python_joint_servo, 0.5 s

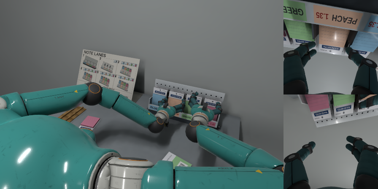R joints 57 88 -60 127 -16 -55 25, 583 -323 214, 100 1 -7, 0 99 13, 82, tips 0 -50 145, 12 48 147, -12 49 147. L joints 104 -2 -109 56 12 -73 38, 659 -161 116, 100 -5 -8, 4 99 -10, 78, tips 0 48 145, 12 -47 147, -12 -47 147. Torso joints 465. Base. Camera -161 -363 690, 76 36 -54, 43 -90 -1
right.servo_j([0.995, 1.530, -1.049, 2.208, -0.282, -0.957, 0.434])
right.gripper.move(0.082)
right.move_thumb(0.000, -0.050, 0.145)
right.move_index(0.012, 0.048, 0.147)
right.move_middle(-0.012, 0.049, 0.147)
left.servo_j([1.811, -0.032, -1.909, 0.978, 0.204, -1.266, 0.657])
left.gripper.move(0.078)
left.move_thumb(0.000, 0.048, 0.145)
left.move_index(0.012, -0.047, 0.147)
left.move_middle(-0.012, -0.047, 0.147)
torso.move(0.465)
base.move(0.000, 0.000, 0.000)

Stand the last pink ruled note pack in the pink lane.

right.servo_j([0.995, 1.529, -1.049, 2.213, -0.283, -0.958, 0.432])
right.move_index(0.012, 0.049, 0.147)
left.servo_j([2.040, 0.323, -2.019, 1.555, 0.112, -0.992, 0.532])
